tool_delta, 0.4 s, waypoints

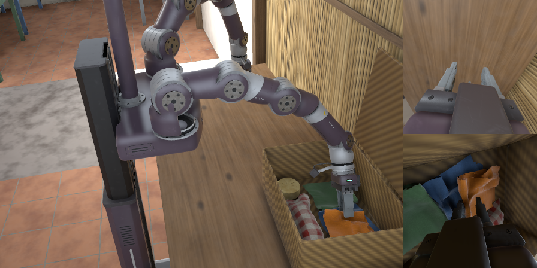R 383 952 967, 4 87 -49, 6 -49 -87, 29. L 105 842 1653, 0 100 -1, 99 0 14, 59. Base. Camera 1011, -4 54 84, 100 8 0

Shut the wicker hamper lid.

R500480479506500500503 L500500500 B500500500
